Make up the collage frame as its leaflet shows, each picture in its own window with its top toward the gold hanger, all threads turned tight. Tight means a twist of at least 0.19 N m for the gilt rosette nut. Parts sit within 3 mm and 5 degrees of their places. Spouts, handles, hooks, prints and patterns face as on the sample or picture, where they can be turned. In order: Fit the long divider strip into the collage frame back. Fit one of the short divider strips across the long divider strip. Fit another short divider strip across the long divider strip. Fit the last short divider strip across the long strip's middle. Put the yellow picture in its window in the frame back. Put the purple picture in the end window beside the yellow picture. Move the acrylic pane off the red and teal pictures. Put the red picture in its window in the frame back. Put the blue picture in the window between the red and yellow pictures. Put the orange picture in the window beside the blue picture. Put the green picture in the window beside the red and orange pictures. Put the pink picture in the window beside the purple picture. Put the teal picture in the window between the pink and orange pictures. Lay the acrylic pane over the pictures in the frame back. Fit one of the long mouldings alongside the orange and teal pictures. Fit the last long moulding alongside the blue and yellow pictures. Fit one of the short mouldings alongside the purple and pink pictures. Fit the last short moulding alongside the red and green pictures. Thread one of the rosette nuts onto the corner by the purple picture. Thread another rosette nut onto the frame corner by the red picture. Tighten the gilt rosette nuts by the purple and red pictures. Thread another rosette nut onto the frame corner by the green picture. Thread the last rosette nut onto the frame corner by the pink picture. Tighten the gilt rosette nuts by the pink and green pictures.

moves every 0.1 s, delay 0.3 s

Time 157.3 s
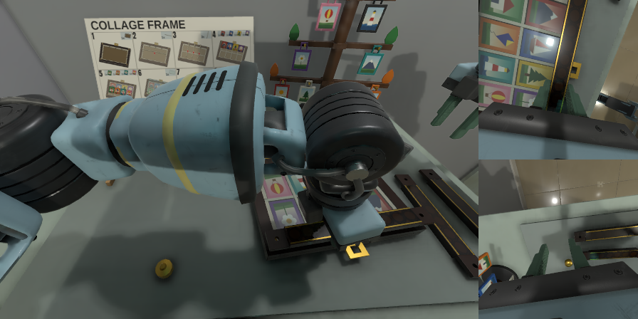C544 R619564342500600500517500401040e632530269 L540577288529596506518500402030e448533286

L500504500
L500504500
L500505500
L500505500
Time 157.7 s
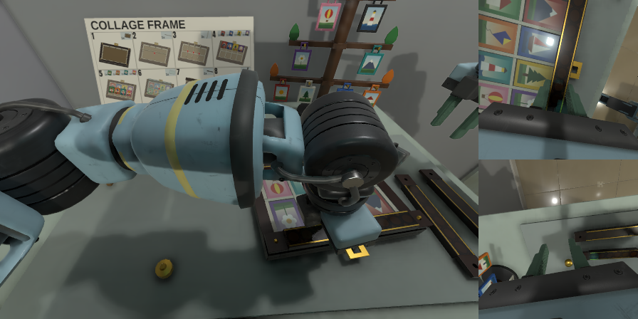C544 R619564342500600500517500401040e632530269 L540579288529596506518500402030e447534286

L500504500e500498500
L500503499
R500500500
hold
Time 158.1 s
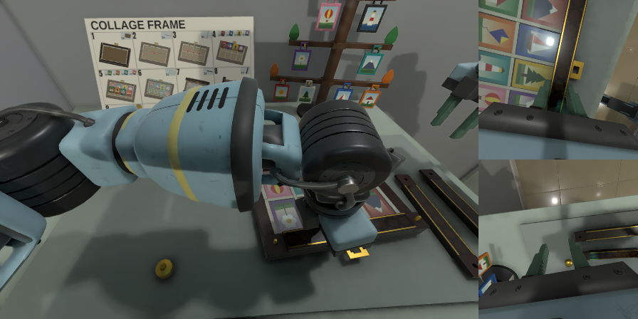C544 R619564342500600500517500401040e632530269 L540581288529595506518500402030e447534286

hold
L500500500500500500500
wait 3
R495501490499491500503 L500500500500500500510
R489503478499480500500 L500498500
R484505467500469500500 L500486500500500501500
R480506460500461500500 L497474501
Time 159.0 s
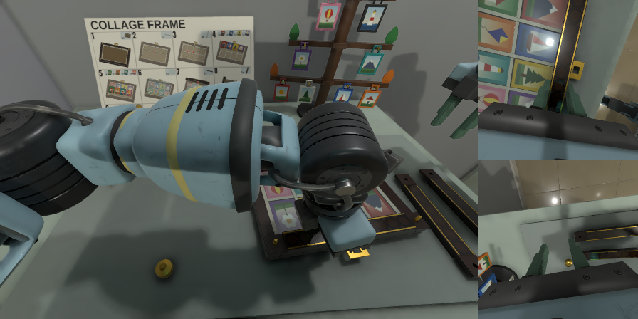C544 R619564342500600500518500402040e633530268 L540581288530595506518500402030e447534286

R478506456500458500500 L482475507500501502500
R476506455499457501500 L464482515500501503500
R476506455499457501500 L451491520499501503500
R477507455499458500500 L444497523499501503500
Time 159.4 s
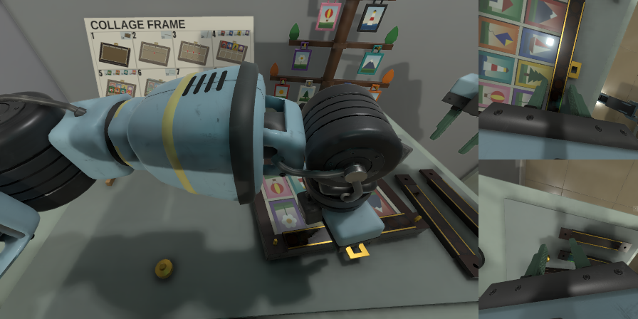C544 R612566327501600500563500422043e641534257 L538574288529596505517500402040e445529285

R478510458499460500500 L442500523500502504500
R480514462499464500500 L442500524500502505500
R488522476499477501500 L442500524499501505500
R496526491499491501500 L442500524499501504500
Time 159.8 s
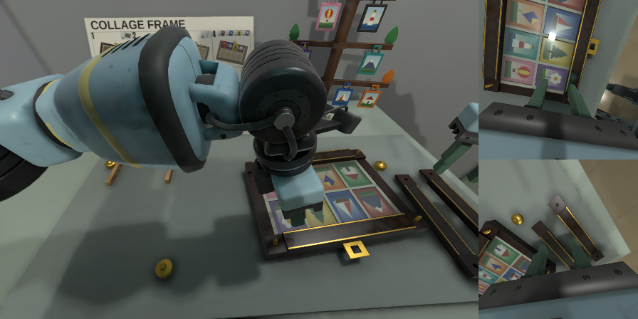C544 R602569307501600501597499474043e646536246 L517571297524597504516501401040e426530284

R499518498499498500500 L443500524500502504500e463497486
L442500525500502505500
R500501500 L443500524500501505500
L442501523499501504500
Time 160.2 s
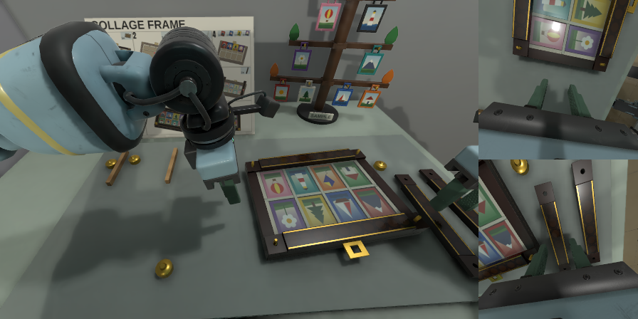C544 R598579298500600500600500502043e647537241 L491571306518598503513501401040e408530278

L442500524499501504500
L443499524500501504500
L442500524500502505500
L443500523500502505500
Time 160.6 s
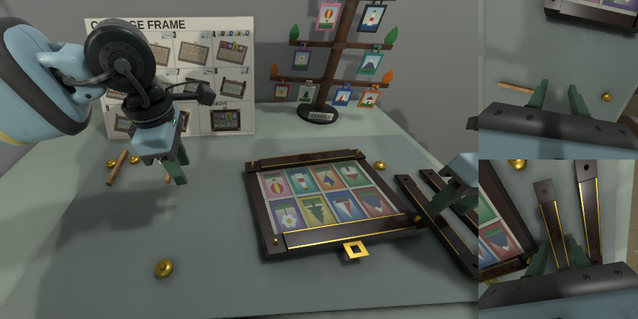C544 R598580298500600500600500502043e647537241 L466571316512599502511500401040e396531272

L443500524500501504500
L442500524500501504500e491497493
L446504523499501504500e495495495
L454509519500501504500e497500498
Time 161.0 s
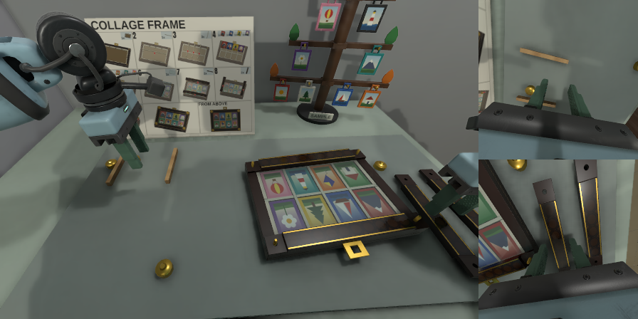C544 R598580298500600499600500502043e647537241 L440571326506600501509500400040e389531267

L472519512
L490527505
L499520501
hold
